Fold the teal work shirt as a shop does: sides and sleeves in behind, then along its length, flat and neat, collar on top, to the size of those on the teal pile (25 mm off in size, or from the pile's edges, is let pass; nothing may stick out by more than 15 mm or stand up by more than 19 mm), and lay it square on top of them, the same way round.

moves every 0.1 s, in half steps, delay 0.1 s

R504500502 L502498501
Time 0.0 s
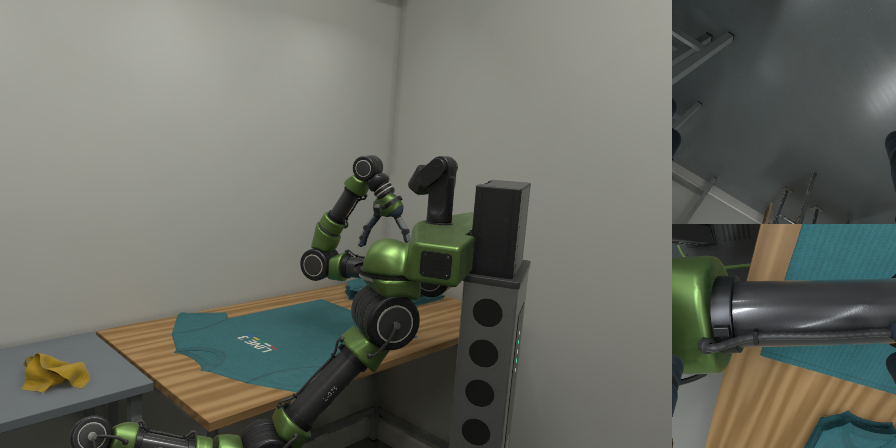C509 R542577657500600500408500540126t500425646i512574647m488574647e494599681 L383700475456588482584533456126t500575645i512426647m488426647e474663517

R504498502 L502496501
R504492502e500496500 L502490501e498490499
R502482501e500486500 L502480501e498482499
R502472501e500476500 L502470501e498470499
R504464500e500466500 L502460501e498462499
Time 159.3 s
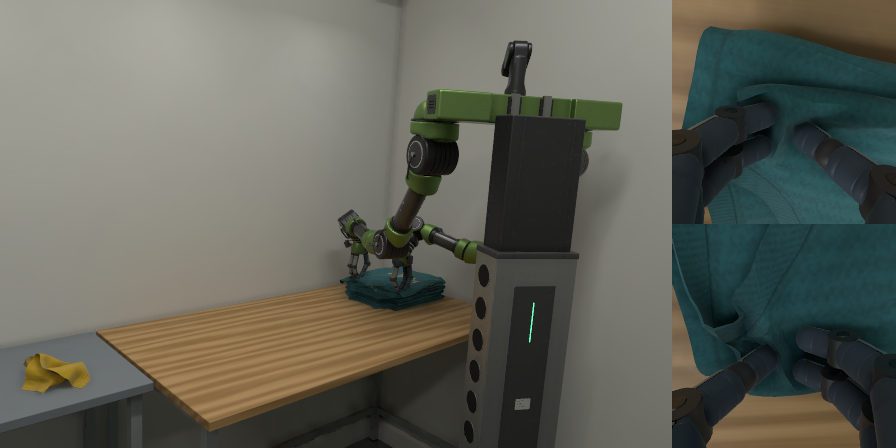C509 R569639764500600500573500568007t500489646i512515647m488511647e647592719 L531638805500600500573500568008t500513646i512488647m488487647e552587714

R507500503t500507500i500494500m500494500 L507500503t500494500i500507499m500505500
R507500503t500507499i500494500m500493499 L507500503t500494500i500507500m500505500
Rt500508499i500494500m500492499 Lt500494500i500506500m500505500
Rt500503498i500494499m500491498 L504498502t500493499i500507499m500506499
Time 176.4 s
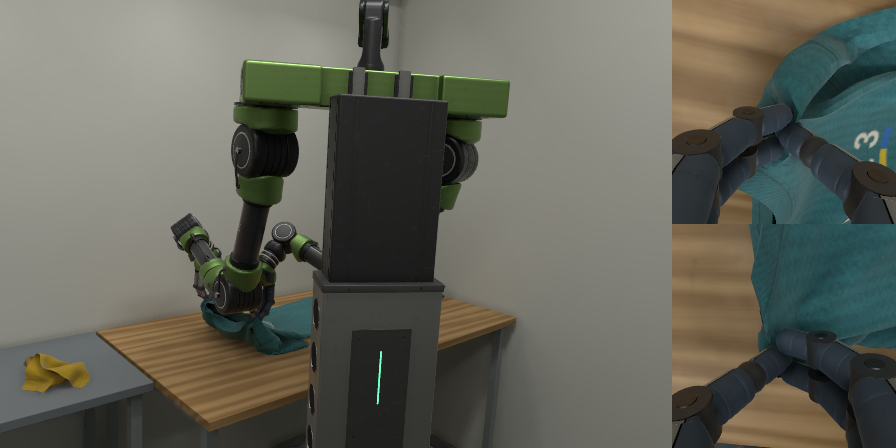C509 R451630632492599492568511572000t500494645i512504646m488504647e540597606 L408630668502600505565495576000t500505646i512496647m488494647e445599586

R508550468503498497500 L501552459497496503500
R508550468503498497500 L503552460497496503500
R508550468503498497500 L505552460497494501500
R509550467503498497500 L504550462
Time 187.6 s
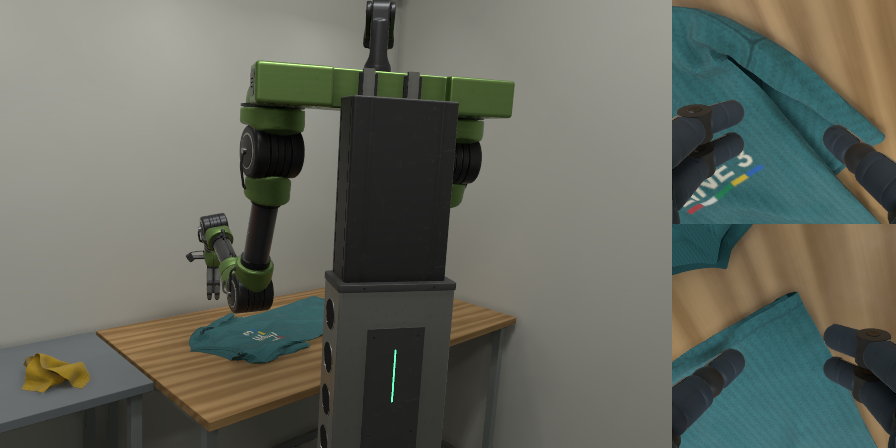C509 R539626742500600500549500413050t500466645i512533646m488533647e566590645 L409627676500600501475500597050t500534645i512467647m488467647e456599589

B515448568
B516444574
B516443576
B516444574
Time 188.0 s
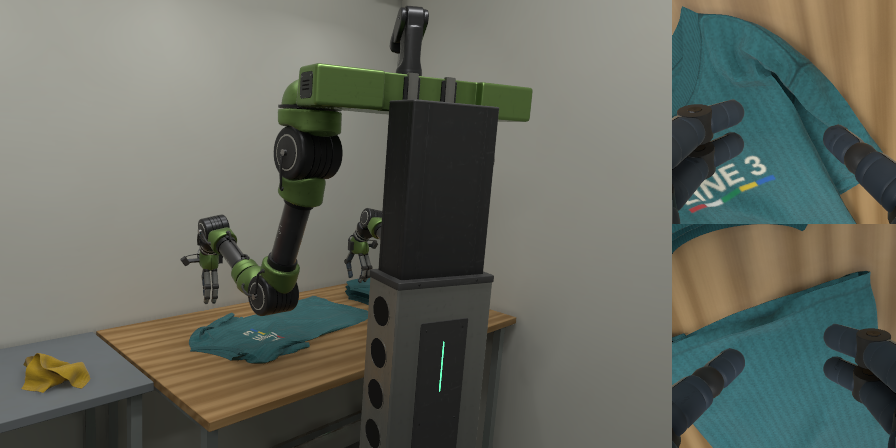C509 R521627755500600500566500425050t500466645i512533646m488533647e567590665 L408627663500600500455500590050t500534645i512467647m488467647e471599587

B515448569
B513454561
B511462550
B508472537
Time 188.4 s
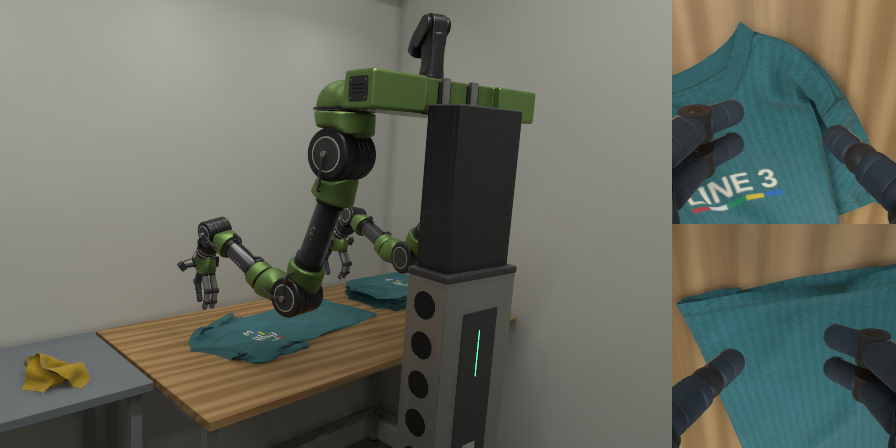C509 R503627763500600500579500439050t500466645i512533646m488533647e564590682 L408626652500600500440500580050t500534645i512467647m488467647e484599588

B504483523
hold
hold
hold
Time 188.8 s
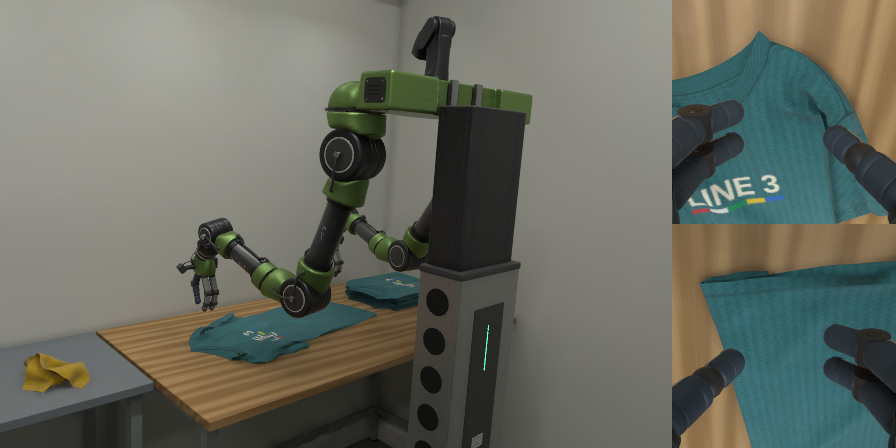C509 R498627763500600500581500442050t500466645i512533646m488533647e563590685 L408627649500600500437499577050t500534645i512467647m488467647e487599588

hold
hold
hold
hold
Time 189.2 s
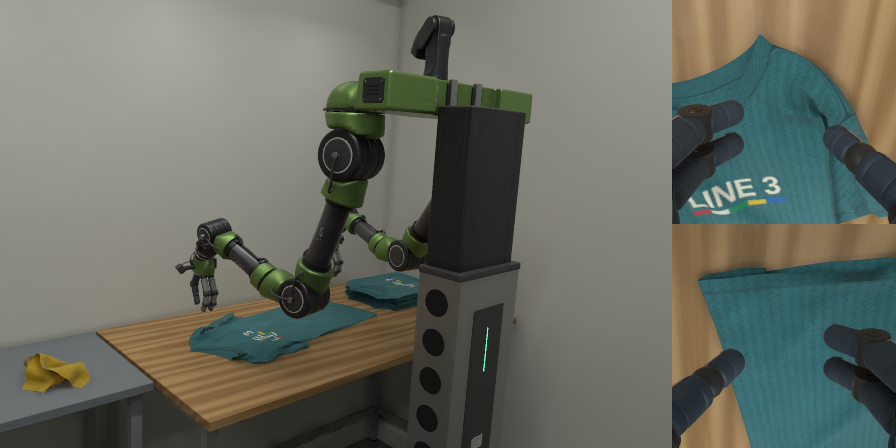C509 R498627763500600500581500442050t500466645i512533646m488533647e563590685 L408627649500600500437500578050t500534645i512467647m488467647e487599588

hold
hold
hold
hold
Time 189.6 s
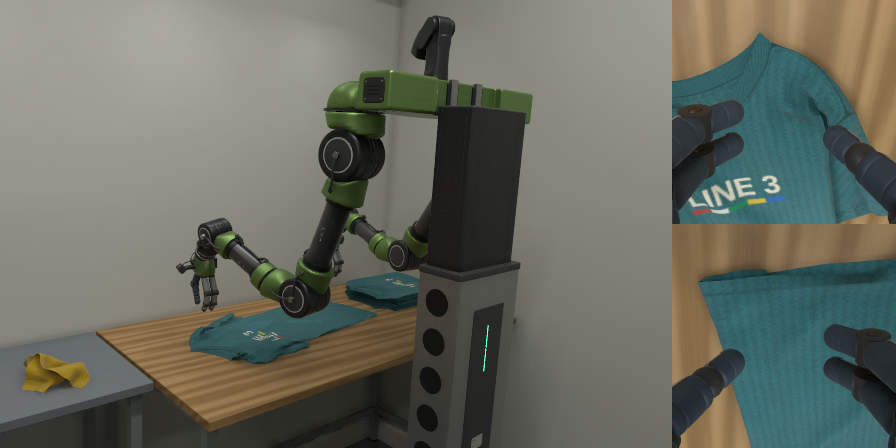C509 R498627763500600500581500442050t500466645i512533646m488533647e563590685 L408627648500600500437500578050t500534645i512467647m488467647e487599588

hold
R499500502t500501500m500499500 L502500501
R498502504t500506499i500496499m500495499 L500504500
R495506506t500503500i500497500m500497500 L500510500500502500500
R493510510t500507498i500495499m500495499 L499514502
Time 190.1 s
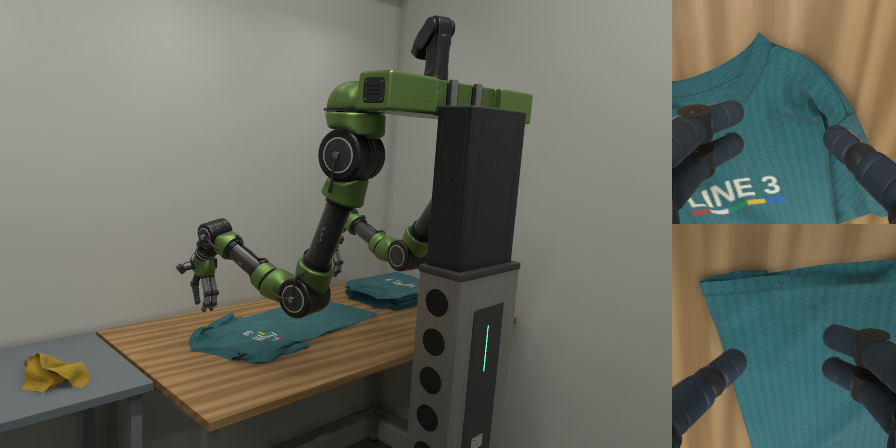C509 R498627763500600500581500442044t500470645i512531646m488530646e563589685 L408627649500600500437500578050t500534645i512467647m488467647e487599588

R490514513500498500500t500499501i500499501m500500501 L499518502
R488518517 L498524504500502500500
R486524520t500497501 L498528504500504500500
R483528523500498500500m500501500 L498534505
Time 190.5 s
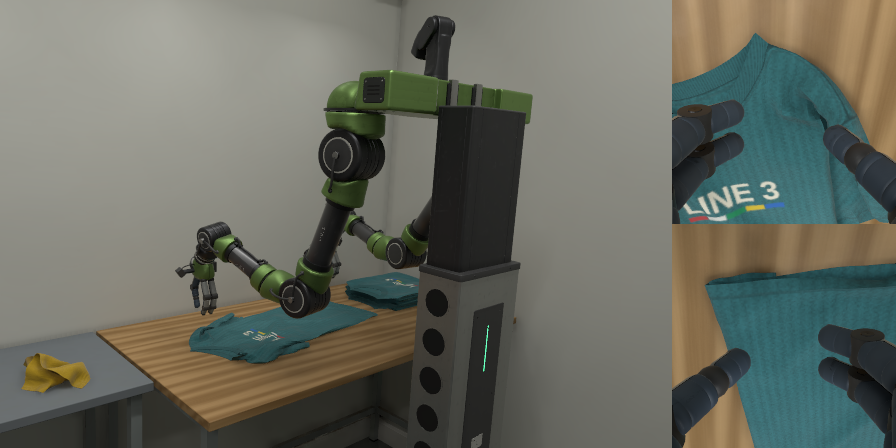C509 R496630766500600500582500442044t500469646i512530647m488530647e561588688 L408631649500600500438500578050t500534645i512467647m488467647e487599588

R483532523 L496538505500506500500
R482536525502498501500 L496542505
R484540521502498501500 L496544505500506500500
R486542520502496501500 L497546503500506500500
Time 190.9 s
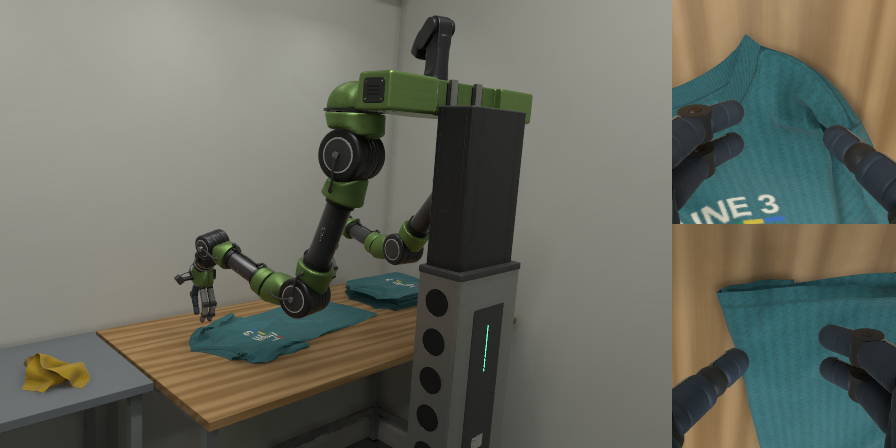C509 R493636770500600500582500443044t500469646i512530647m488530647e559585691 L407637650500600500440500580050t500534645i512467647m488467647e487599588

R488544517 L498546504500506500500
R491544516 L499546502
R492546512 L499546502
R494546508 L500546500500502500500
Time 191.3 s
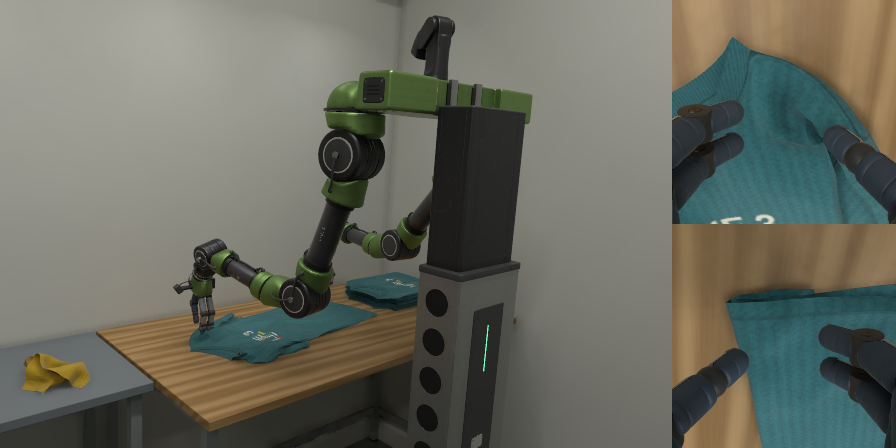C509 R491643773500600500583500445044t500469646i512530647m488530647e557582693 L406644651500600500442500582050t500534645i512467647m488467647e487599588

R498544505 L500544500
R498542504 L500540500502502501500
R499540502 L500536500
R499536502 L500532500
